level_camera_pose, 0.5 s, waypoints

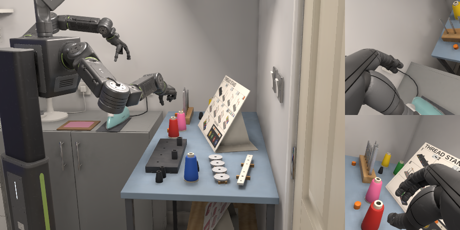R -41 394 1743, -6 87 49, 69 -32 65, 27, tips 13 19 105, 20 59 106, 5 59 105, -9 34 56, -18 33 50. L -279 244 2151, 0 100 0, -62 0 -79, 81, tips 13 11 103, 20 -89 104, 5 -90 105, -8 -34 55, -18 -32 50. Base. Camera 1449, -1 25 97, 100 3 0
R490598686494587549569468565027t500500500i500500500m500500500r500500500l500500500 L430561788500600500438500421081t500500500i500500500m500500500r500500500l500500500 B500500500

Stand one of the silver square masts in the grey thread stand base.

R490592693471551581592493538028r500499501
